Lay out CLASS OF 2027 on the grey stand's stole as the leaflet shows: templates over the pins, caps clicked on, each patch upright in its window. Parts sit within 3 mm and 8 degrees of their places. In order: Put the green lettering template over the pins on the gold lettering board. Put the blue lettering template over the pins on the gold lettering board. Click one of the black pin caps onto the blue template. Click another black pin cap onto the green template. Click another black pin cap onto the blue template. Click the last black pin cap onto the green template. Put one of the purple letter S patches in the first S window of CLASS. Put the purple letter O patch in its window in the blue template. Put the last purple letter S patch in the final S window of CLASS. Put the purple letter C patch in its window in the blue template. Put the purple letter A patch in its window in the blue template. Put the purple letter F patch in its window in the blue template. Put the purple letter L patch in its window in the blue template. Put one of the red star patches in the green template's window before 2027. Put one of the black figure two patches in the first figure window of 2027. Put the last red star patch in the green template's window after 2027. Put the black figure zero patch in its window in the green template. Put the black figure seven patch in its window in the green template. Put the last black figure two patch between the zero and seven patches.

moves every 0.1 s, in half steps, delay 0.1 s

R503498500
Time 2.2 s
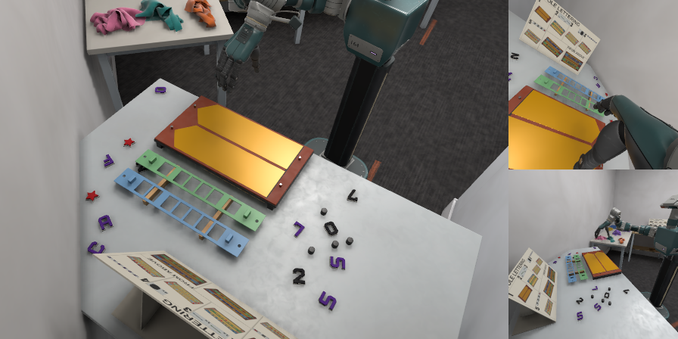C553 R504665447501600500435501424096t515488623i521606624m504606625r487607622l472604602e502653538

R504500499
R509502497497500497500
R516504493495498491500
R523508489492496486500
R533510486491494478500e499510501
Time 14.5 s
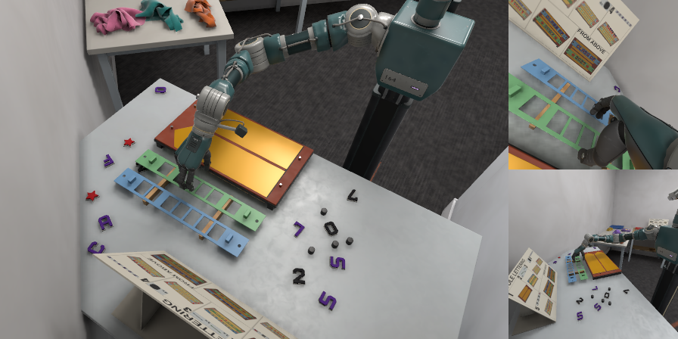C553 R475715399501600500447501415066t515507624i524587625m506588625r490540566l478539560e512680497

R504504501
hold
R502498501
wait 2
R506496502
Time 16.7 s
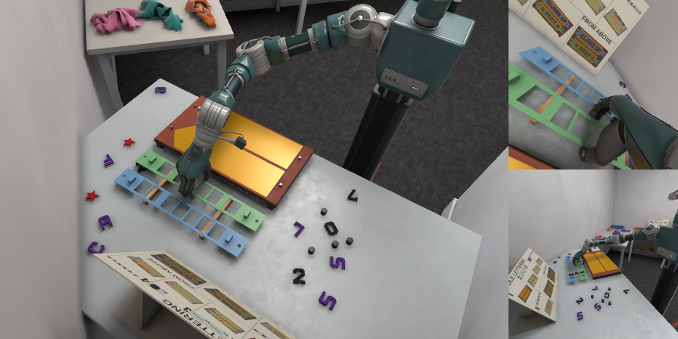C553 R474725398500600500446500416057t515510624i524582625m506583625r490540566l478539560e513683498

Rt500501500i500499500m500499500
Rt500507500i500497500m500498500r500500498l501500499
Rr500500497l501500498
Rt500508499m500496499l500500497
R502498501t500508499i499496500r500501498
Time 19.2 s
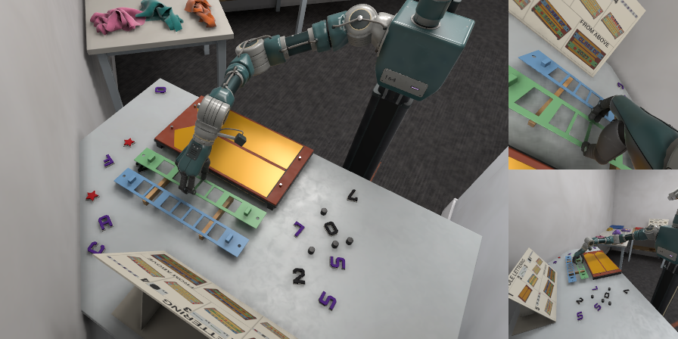C553 R474721398500600500446500416043t514518624i523574625m506578625r490543557l479541552e512681498

R505468504
R512458515
R523452532
R533460550
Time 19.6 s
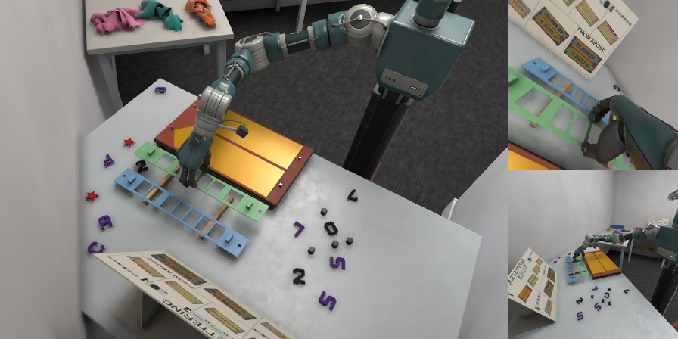C553 R476713401500600500446500416043t514518624i523574625m506577625r490543556l478541551e511678501

R539476563
R544490567
R544494567
R544498567501502498500
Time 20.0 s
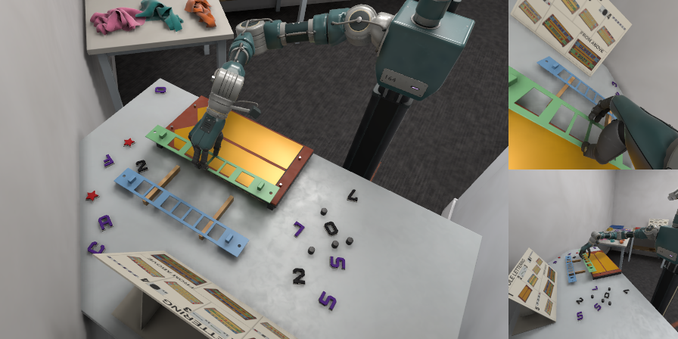C553 R485710415499600500446499416043t514518624i523574625m506577625r490543556l478541551e512672517

R543498569
R543498569
R543498569
R546498567
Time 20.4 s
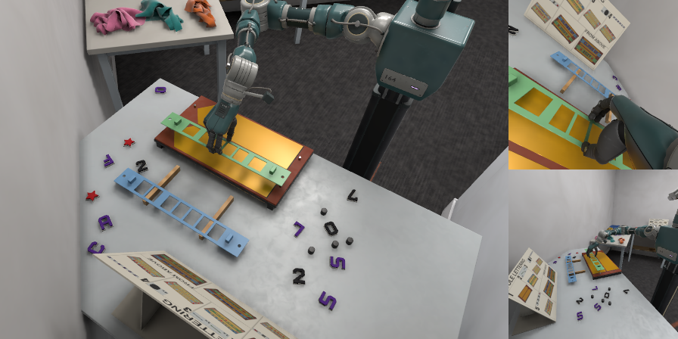C553 R492709428500600500445500416043t514518624i523574625m506577625r490543556l478541551e513662530

R546498567
R545498569
R543500569500502500500e539400539
R541506564
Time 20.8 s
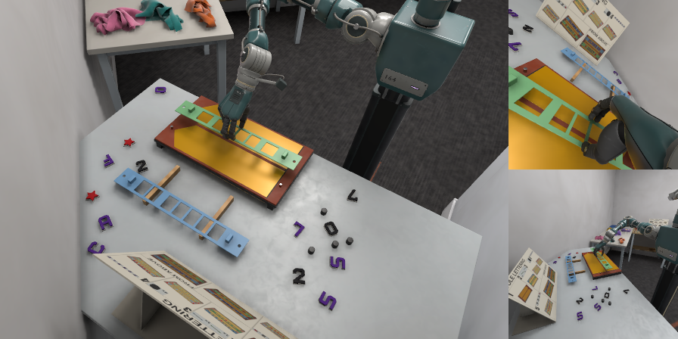C553 R503709444499600500445500417043t514518624i523574625m506577625r490543556l478541551e521634544

R537512556
R525520537
R513522517
R504516506
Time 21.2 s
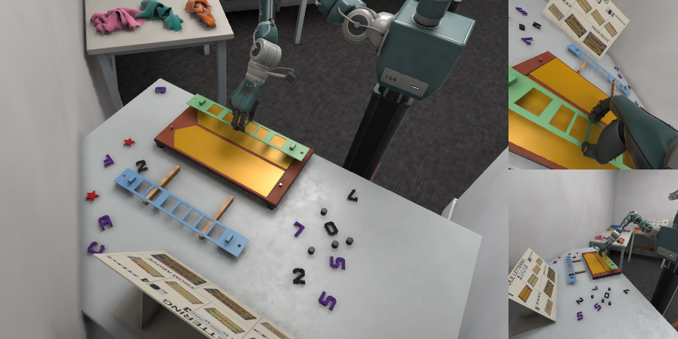C553 R508712453499600499444499417043t514518624i523574625m506577625r490543556l478541551e526626547

hold
hold
hold
R502502501500502500500
R500508500500504500500
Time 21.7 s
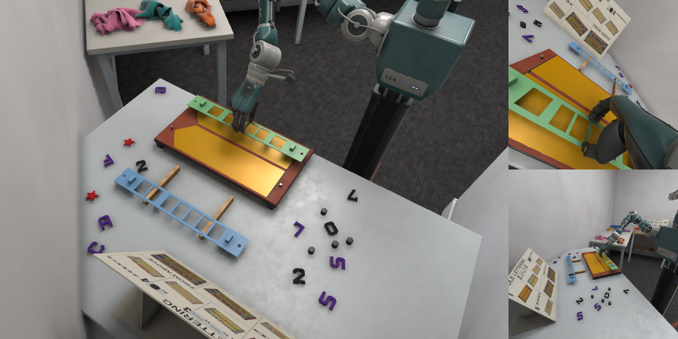C553 R508714453500600500444500417043t514518624i523574625m506577625r490543556l478541551e525627547

R498508499
R500506500500498500500
R502504501
hold
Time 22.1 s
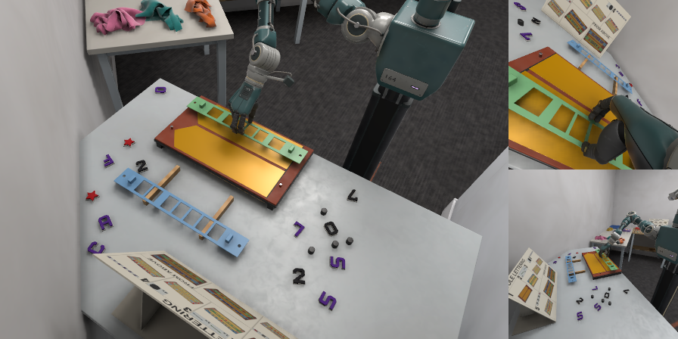C553 R507716453500600500444500417043t514518624i523574625m506577625r490543556l478541551e525628547

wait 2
R503500499
R503506499
R503510499
R502508501
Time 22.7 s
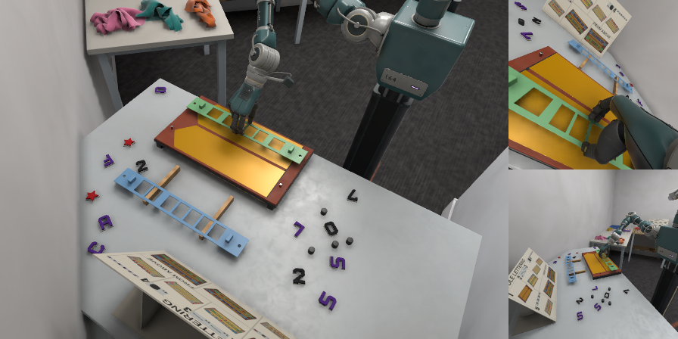C553 R507717453500600500444500417043t514518624i523574625m506577625r490543556l478541551e524629546

R502508501
R504508501
R504508501
R503508499
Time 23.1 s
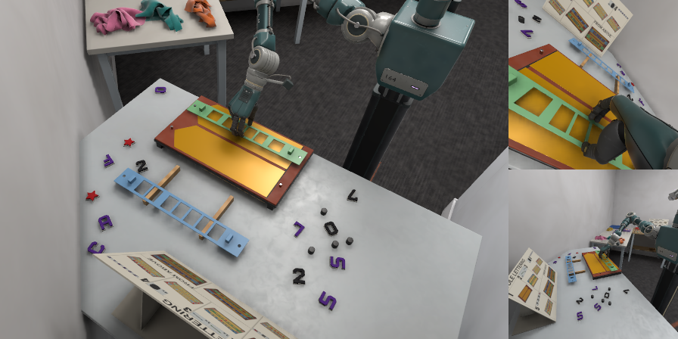C553 R507719453500600500444500417043t514518624i523574625m506577625r490543556l478541551e524630546

R503508499
R502506501
R502504501
hold
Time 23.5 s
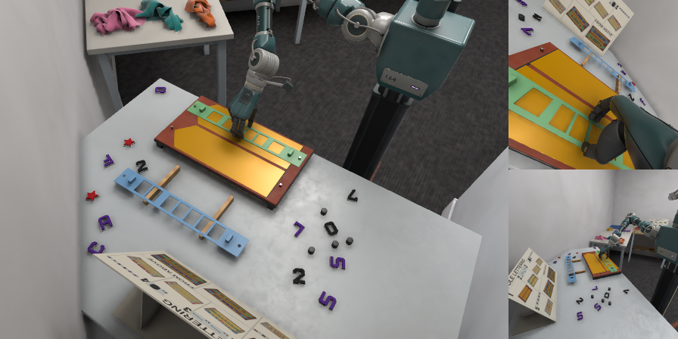C553 R507720453500600500444500417043t514518624i523574625m506577625r490543556l478541551e523631546

hold
R502500501
hold
hold
hold
R502498501
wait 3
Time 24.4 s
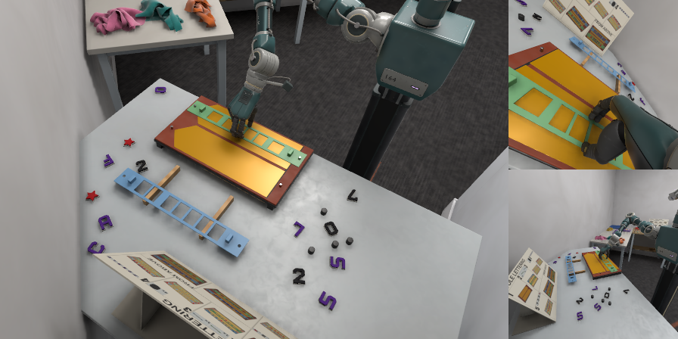C553 R507720453500600500444500417043t514518624i523574625m506577625r490543556l478541551e523631546

hold
Rt502516497i500495499m500492498r500499501l500500501
Rt502505499i500501500m500499499r500499502l501498503
Rt501495500i500507500m500504500r500497506l501498505
Rt501493500i500508500m500505500r500498508l501498507
R503500499t501492500
Rt500496500l500500503
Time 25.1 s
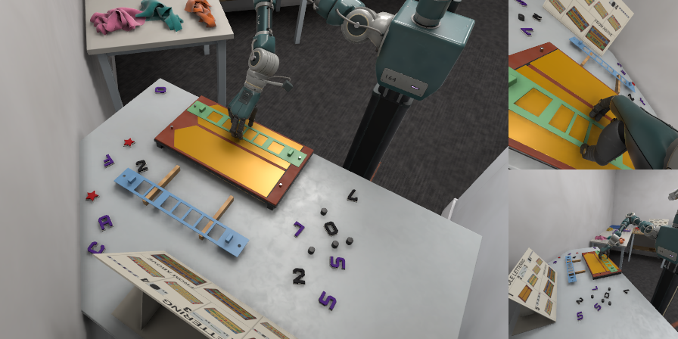C553 R507720453500600500444500417055t515512624i524582625m507582625r490540564l479539558e523631546

Rt500499500r500500502
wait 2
R504492501t500496500i500504500m500504500
R503484499i500505500m500505500
R498476493t500496500
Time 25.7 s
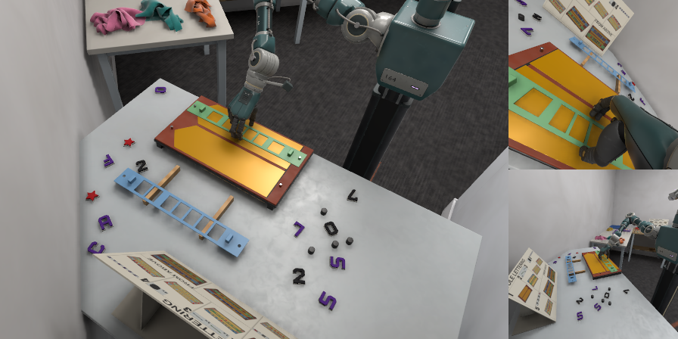C553 R507720453500600500444500417058t515510624i524583625m507583625r490540566l479539559e523631546

R492472482
R474476454
R458484428
R448492409502498501500
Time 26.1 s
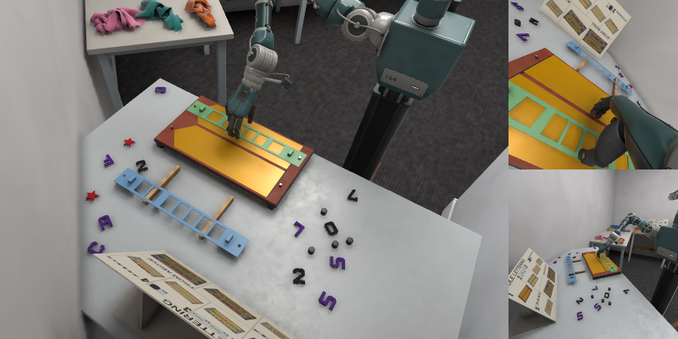C553 R503714446500600500444500417066t515506624i524587625m507587625r490540566l479539559e520638542

R445496404
R443496403
R445496404
R445496404e485588399
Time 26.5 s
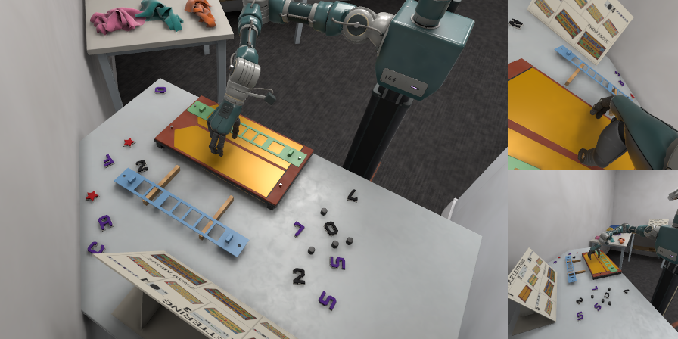C553 R492714429501600501445501417066t515506624i524587625m507587625r490540566l479539559e514661531

R445496404499498502500
R443496403
R443496405
R443496405499500504500
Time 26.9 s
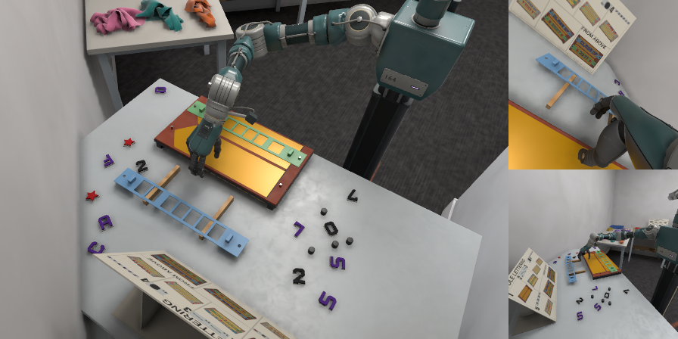C553 R478714405502600501446502416066t515506624i524587625m507587625r490540566l479539559e511678501

R443496405
R445500410499500504500
R451508419
R465518445
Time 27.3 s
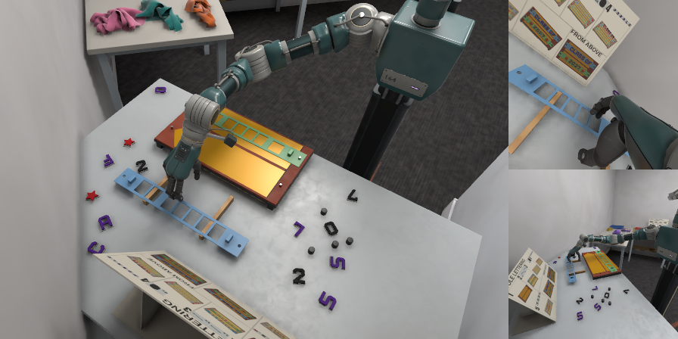C553 R466714385502600501447502415066t515506624i524587625m507587625r490540566l479539559e514678476

R482522474
R491514495
hold
hold
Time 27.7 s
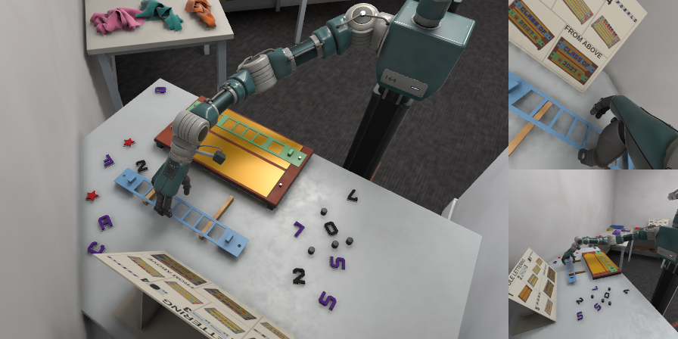C553 R462718379501600500446501416066t515506624i524587625m507587625r490540566l479539559e516678471

hold
R504510501
R503520503
R503526503
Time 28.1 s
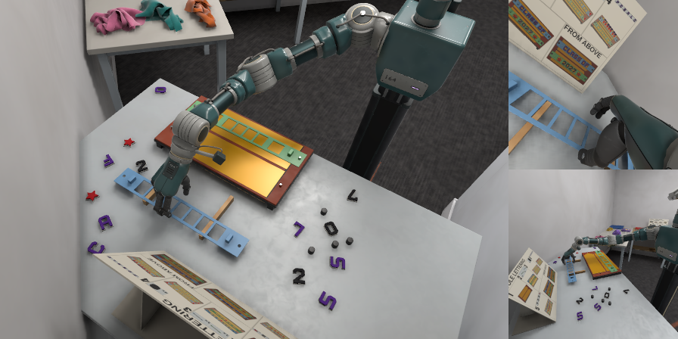C553 R462720379500600500446500416066t515506624i524587625m507587625r490540566l479539559e516679471

R504524501
R504520501
R504512501
R504506501
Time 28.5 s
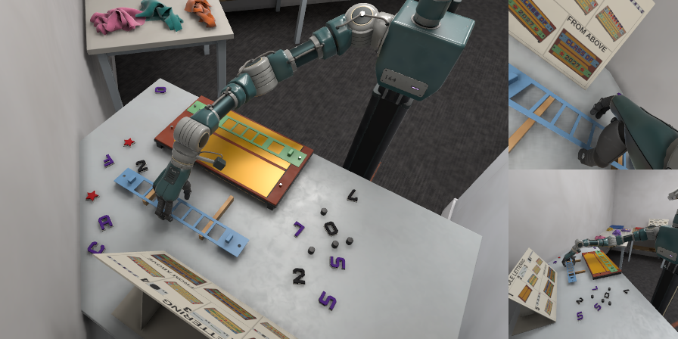C553 R462725380500600500446500416066t515506624i524587625m507587625r490540566l479539559e517680471

hold
hold
Rt500504500i500496500m500497500
Rt500506500i500494500m500495500
Rt500506500i500494500m500495500
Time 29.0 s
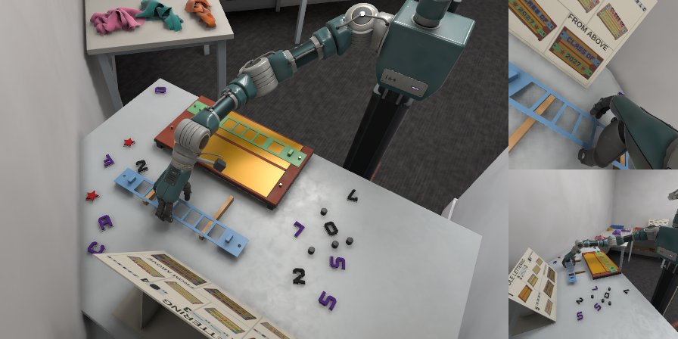C553 R462726379500600500446500416062t515508624i524585625m507586625r490540566l479539559e517681471

Rt500505500i500494500m500495500
Rt500499500i500500501m500499500
Rt500508500i500497500m500497500r500500499
Rr500500497l500501498
R502496501i500496500
R502496501m500497500r500500497l500500498
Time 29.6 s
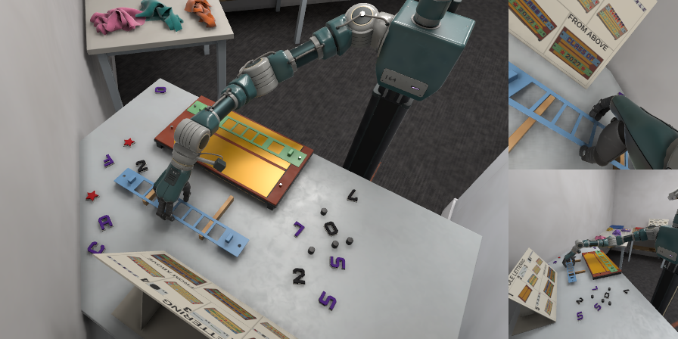C553 R462725379500600500446500416054t515512624i524581625m507582625r490540564l479540558e517680471

Rt501507499i499496499m500496499r500501498l500500498
R504498501t501507499i500495499m500496499
Rt500507500i500496500
Rt500506500i500496500m500496500
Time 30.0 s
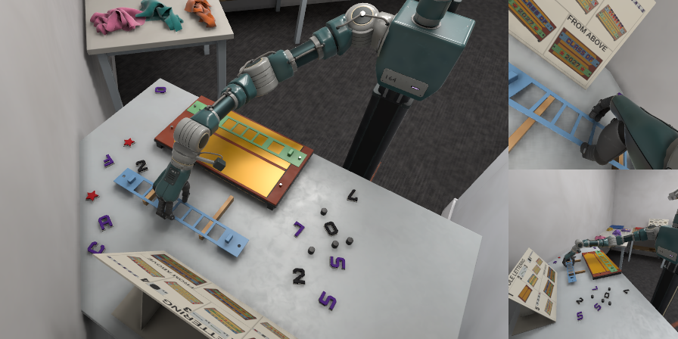C553 R462725379500600500446500416044t515518624i524576625m507578625r490541562l478540556e517680471

R503498503t500507499r500500499
Rt500508499i500497500m500495500l501500499
R504498501t500509499i500496500m499494499r499500498
R504496501t500510498l500501498
R504492501t501511498i499495499m499493498r500501498
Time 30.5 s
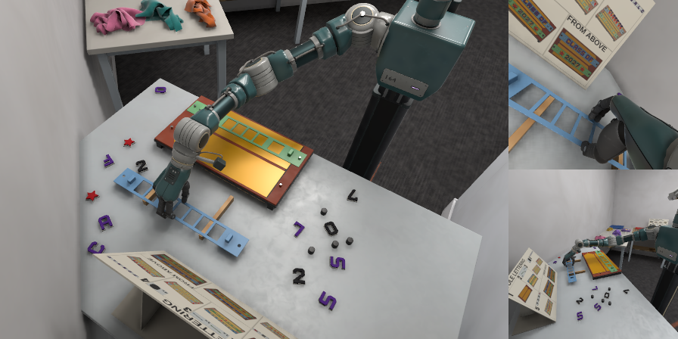C553 R462724379500600500446500416043t515519624i524575625m506578625r490541560l479540555e517680471

R504488501t501512498i499494499
Rt501514497m500492498r500501499l500500499
hold
Rt501516497i500493499m500491498r500501498l500501499
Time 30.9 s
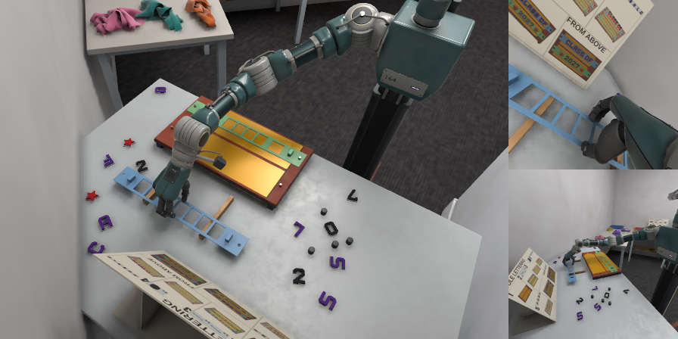C553 R462723380500600500446500416043t515519624i523575625m506578625r490542559l478541553e516680471

Rt502517497i499492499
R504494501t502519496m500490497l501501499
R504486501
R504478501
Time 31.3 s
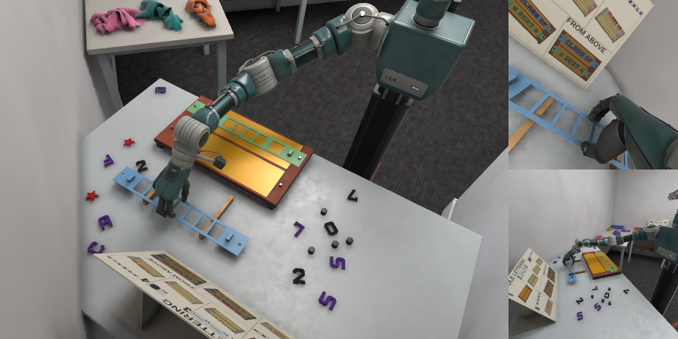C553 R462723380500600500446500416043t515519624i523575626m506578625r490543557l478542552e516680471

R504472506
R510470514i500492498r499500499l500500499
R522472533e484496543
R536476553
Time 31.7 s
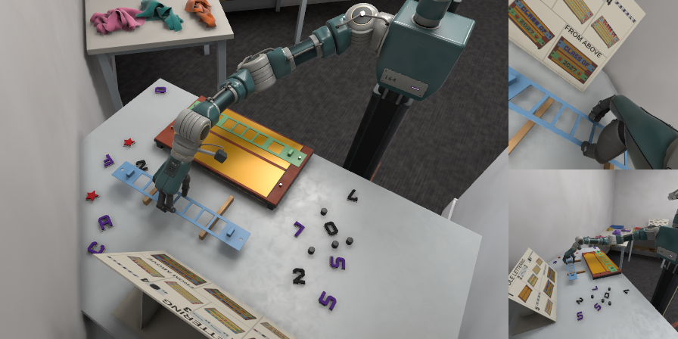C553 R464717383500600500446500416043t515519624i524575625m507578625r490543556l478542551e514678477

R543482569
R546486574
R548488574
R548490573
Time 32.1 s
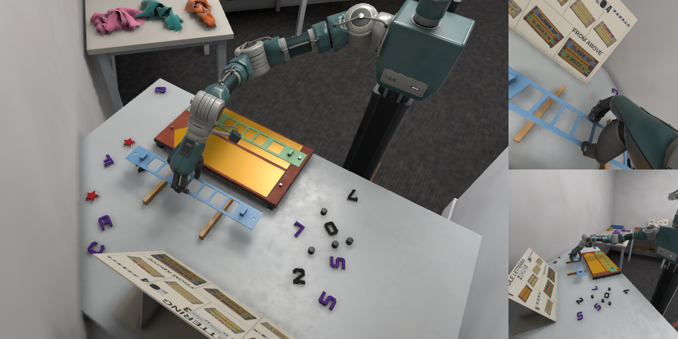C553 R472714396499600500446499416043t515519624i524575625m507578625r489543556l478542551e512679491

R548490573
R548490574
R547490576
R546492574
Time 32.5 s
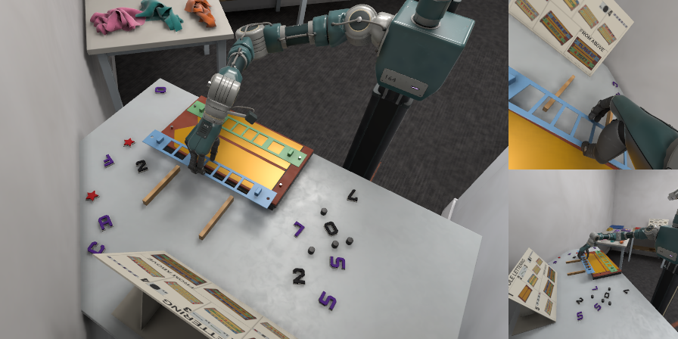C553 R482712413499600500446499416043t515519624i524575625m507578625r489543556l478542551e512674515

R545496571
R541502564
R529512544
R517518523
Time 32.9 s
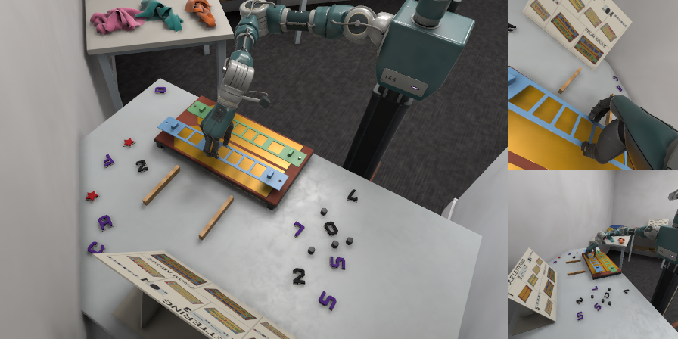C553 R490712425499600500446500416043t515519624i524575625m507578625r489543556l478542551e513665527

R508514507
hold
hold
hold
R501502503500502500500
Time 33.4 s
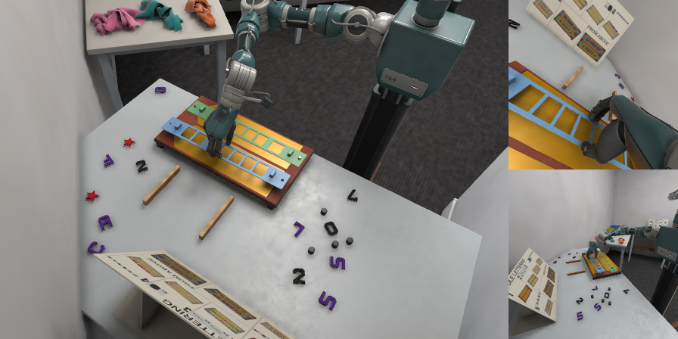C553 R491714427500600500446500416043t515519624i524575625m507578625r489543556l478542551e514663530

R501506503500504500500
R502508501500504500500
R504506501
R504502501500502500500
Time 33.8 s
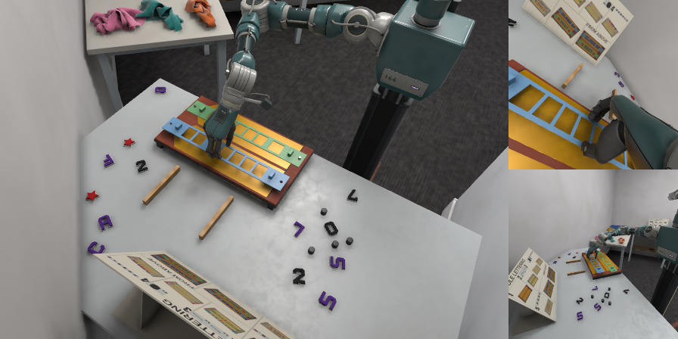C553 R491716427500600500444500417043t515519624i524575625m507578625r489543556l478542551e514663530

hold
hold
hold
R503502499
R503506499
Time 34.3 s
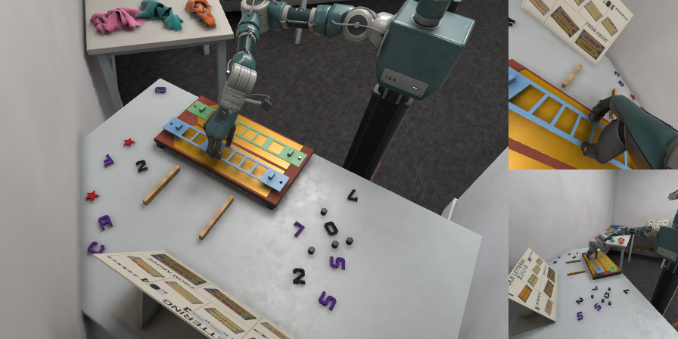C553 R491716427500600500444500417043t515519624i524575625m507578625r489543556l478542551e514663530

R502508501
R504506501
R504506501
R504508501
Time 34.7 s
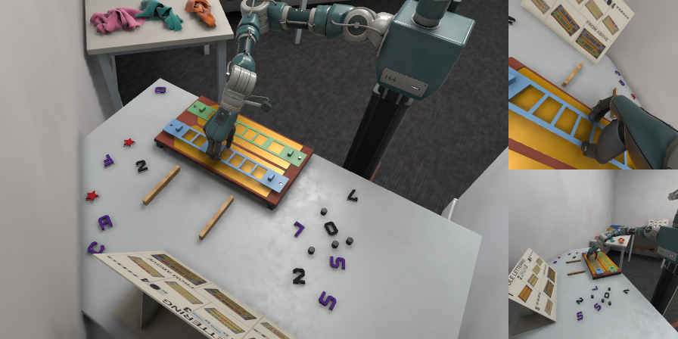C553 R491718427500600500444500417043t514519624i524575625m507578625r489543556l478542551e514664530

R502510501
R502508501
R502506501
R502504501
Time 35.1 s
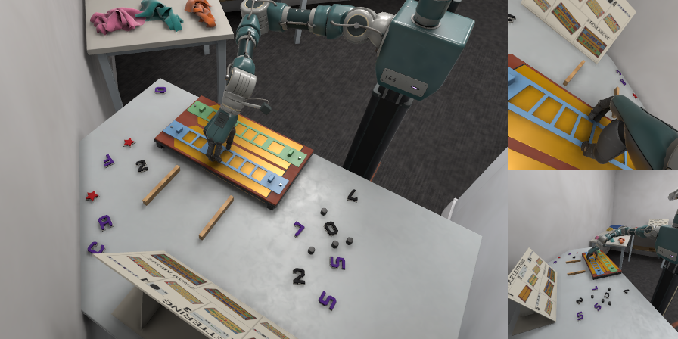C553 R491720427500600500444500417043t514519624i524575625m507578625r489543556l478542551e514664530

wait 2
R504500501t502517497i499493499m499491498
Rt501507499i499499500m499496499r500500503l501499503
Rt501497500i500505500m499502500r501497505l501497505
R502500501t501493500i500507500m500504500r500498505l500499504
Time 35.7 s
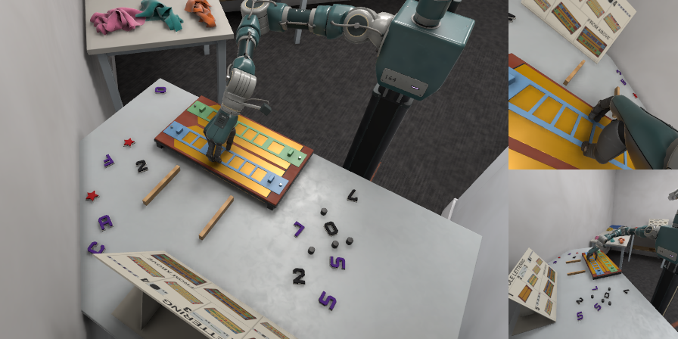C553 R491720427500600500444500417043t514519624i524575625m507578625r489543557l478541552e514665530

Rt501491500i500508500m500504500l500499502
Rt500492500i500504500r500500502l500500502
Rt500495500r500500502
Rt500499500r500500502l500500502
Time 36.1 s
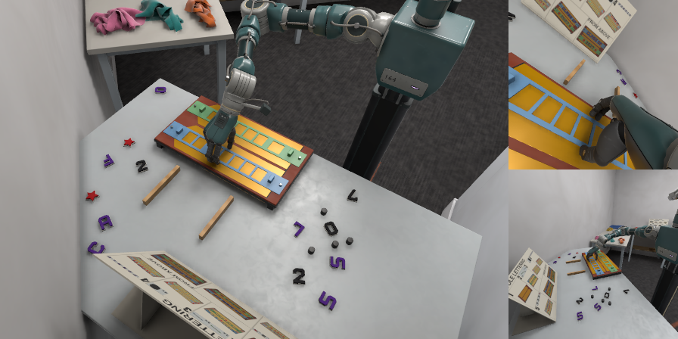C553 R491721427500600500444500417058t515509624i524583625m507582625r490540563l478539557e514665530

Rt500502500r500500502
Rr500500502l501500502
Rr500500502
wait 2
R504488499
R504478499t500503500i500497500m500497500
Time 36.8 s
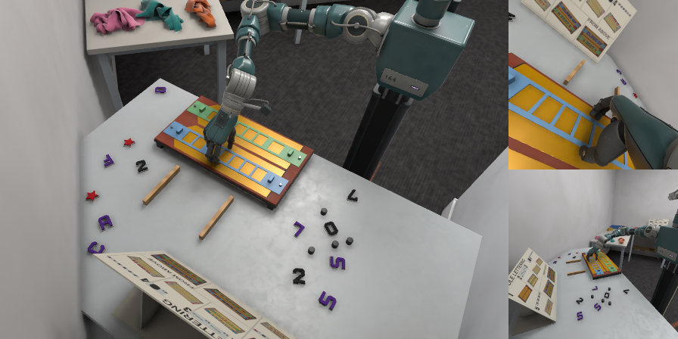C553 R491721427500600500444500417056t515511624i524583625m507582625r490540566l479539560e514665530

R504468499t500509500i500491500m500492500
R508464494500498500500t500512500i500488500m500488500
R527460472500492500500t500507500i500492500m500492500
R549462447500484500500t500505500i500498500m500498500r500500499l500500499e490532456
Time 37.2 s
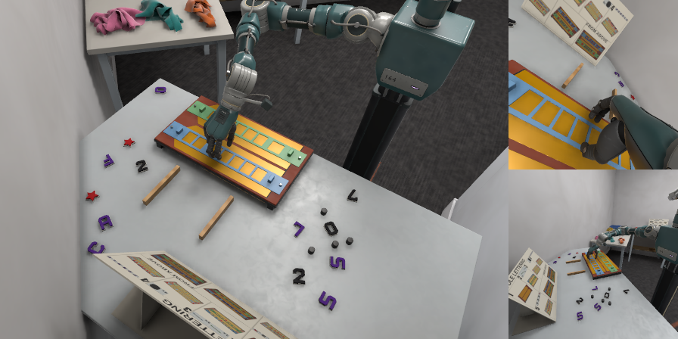C553 R491715427500600500444500417040t515519624i524574625m507575625r490540566l479539560e514663530

R565476430500472500500t500499500i500499500m500499500r501500500l500499500
R573490422500462500500t500503500i500497500m500497500r500500501
R576498419500458500500t500506499m500496499r500500499
R573498420499456502500t500501500i500499500m500499500r499500500
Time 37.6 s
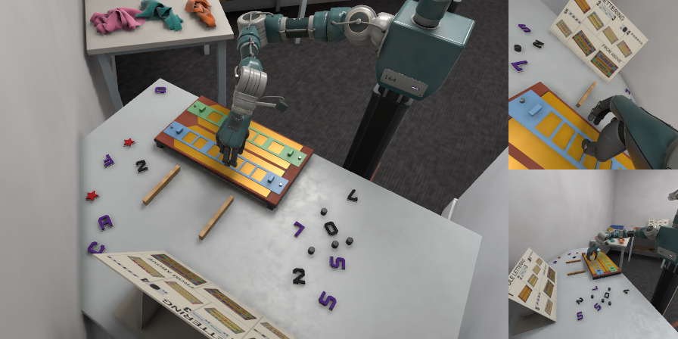C553 R505710411501600500465501406031t515523624i524570625m506569625r490540566l479539560e512676513

R573498420499456502500t500503500i500499500m500498500l500501500
R575498421500456500500t501509498i499495499m500495499r500500498l500501498
R575498421500456500500t500502500i500499500m500499500r501500500l500501500
R573498420500456500500t499497501m500502501r500500501l500500501
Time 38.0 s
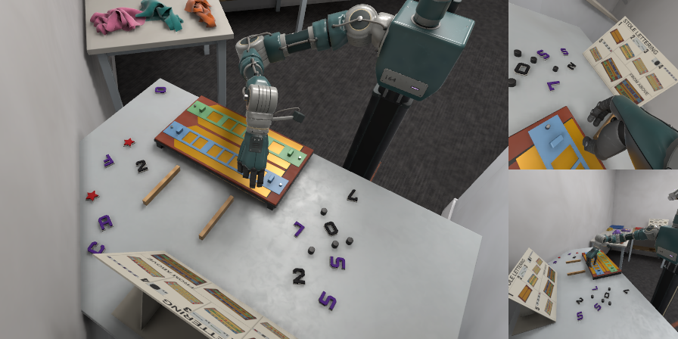C553 R521710393500600501497501400020t516531623i523566625m506565624r490540565l478539559e513683493

R573500420500458500500
R575500421498458499500
R575498421498456499500t500499500i500501500
R575498423499456502500
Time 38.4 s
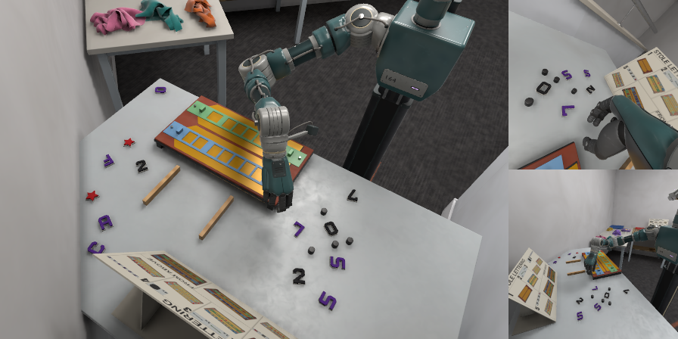C553 R536710376500600501529501404027t515526625i524568625m506568625r490540566l478539560e518685472

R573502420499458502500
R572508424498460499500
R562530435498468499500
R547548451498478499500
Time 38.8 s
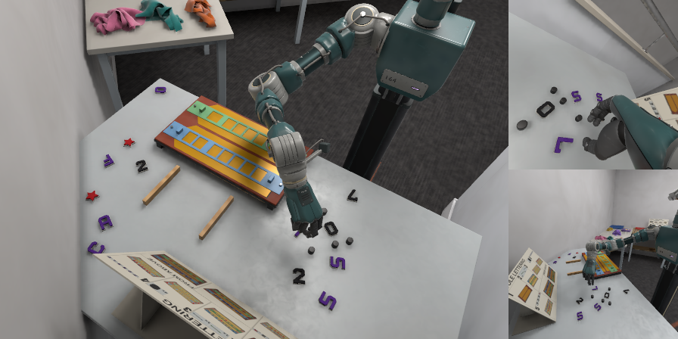C553 R549711360500600501554501416028t515526625i524568625m506568626r490540566l478539560e525684457

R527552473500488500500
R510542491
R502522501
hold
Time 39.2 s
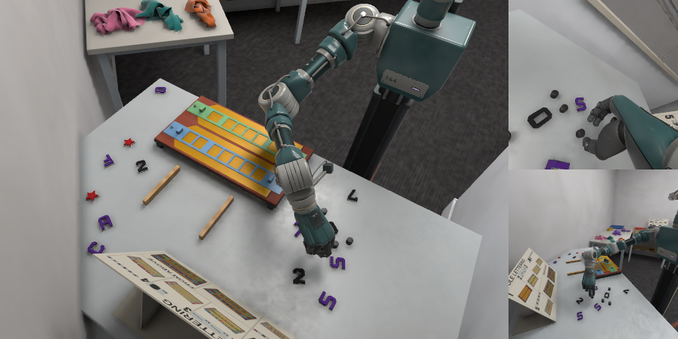C553 R555722353500600501563501422028t515526625i524568625m506568626r490540566l478539560e532687450

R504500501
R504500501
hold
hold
